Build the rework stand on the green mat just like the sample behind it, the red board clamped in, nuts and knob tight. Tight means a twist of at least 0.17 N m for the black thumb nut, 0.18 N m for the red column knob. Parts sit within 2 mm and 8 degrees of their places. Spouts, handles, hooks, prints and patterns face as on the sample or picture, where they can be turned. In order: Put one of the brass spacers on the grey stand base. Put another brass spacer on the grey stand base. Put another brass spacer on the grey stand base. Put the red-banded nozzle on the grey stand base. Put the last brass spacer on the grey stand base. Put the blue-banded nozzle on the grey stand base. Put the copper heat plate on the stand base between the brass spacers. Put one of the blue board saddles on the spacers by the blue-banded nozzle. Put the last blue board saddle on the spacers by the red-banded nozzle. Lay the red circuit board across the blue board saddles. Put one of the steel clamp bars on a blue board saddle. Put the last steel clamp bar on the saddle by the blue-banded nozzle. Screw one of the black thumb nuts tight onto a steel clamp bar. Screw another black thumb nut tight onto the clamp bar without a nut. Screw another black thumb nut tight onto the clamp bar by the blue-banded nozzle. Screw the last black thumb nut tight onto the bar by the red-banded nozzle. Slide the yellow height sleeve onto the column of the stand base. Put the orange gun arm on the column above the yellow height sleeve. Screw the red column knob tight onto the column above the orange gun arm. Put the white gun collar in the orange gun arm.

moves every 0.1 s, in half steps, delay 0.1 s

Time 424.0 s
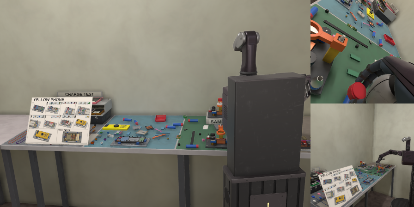C515 R606649667499600500414499552025t513520605i521558606m506557605r492534552l482534547e677586617

hold
Rt500502500l500500501
Rr500500501
Rt500505500
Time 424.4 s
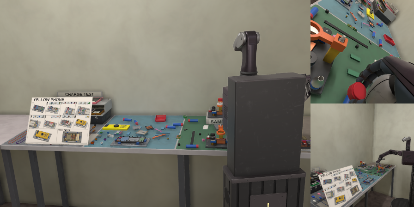C515 R606649667499600500415499552026t513519605i520558605m506557605r492534553l482534548e677586616

Rt500504499
hold
R495486496500496500500t500503499
R488460494500488500500
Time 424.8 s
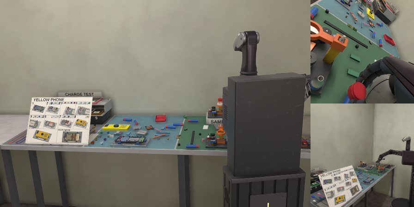C515 R606648667499600500414499551026t513519604i520558605m506557605r492534553l482534548e677586616

R471442486500478500500t501505500
R441444470500470500500t501506499i500497499m499498499r500500499l500500499
R416454459500468500500i500497500r500500498
R406466455500468500500t500504499e449478532
